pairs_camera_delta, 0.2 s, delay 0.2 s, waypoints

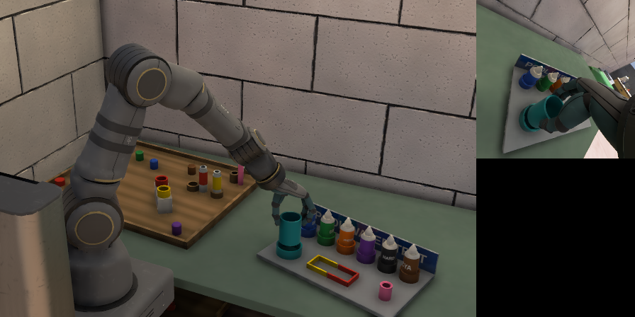R 115 134 1419, -2 90 44, 99 -5 16, 42, tips 13 11 105, 20 65 105, 5 66 105. Base. Camera 1692, 2 -90 -44

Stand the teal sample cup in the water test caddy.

position x=-1 y=+11 z=+5 rotation rx=+0.0 ry=-0.6 rz=-0.3 grip=-14 thumb thumb_x=+1 thumb_y=+12 thumb_z=-1 index index_x=-1 index_y=-5 index_z=+0 middle middle_x=+1 middle_y=-6 middle_z=-1 | base forward=+0 left=+0 turn_left=+0.0
